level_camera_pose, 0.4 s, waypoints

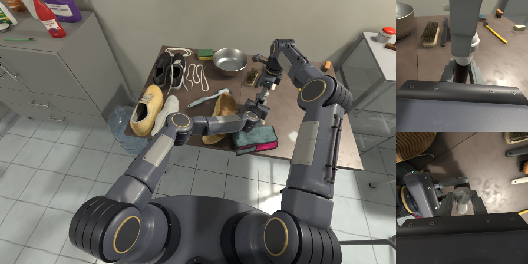R 309 651 616, 0 100 0, 53 0 85, 36. L 316 718 617, 49 34 80, 85 0 -53, 27. Camera 1492, 0 85 52, 100 0 0
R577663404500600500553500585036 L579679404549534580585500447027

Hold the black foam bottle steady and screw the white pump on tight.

R577663404500600500600500510030 L579679405549535580585500447024
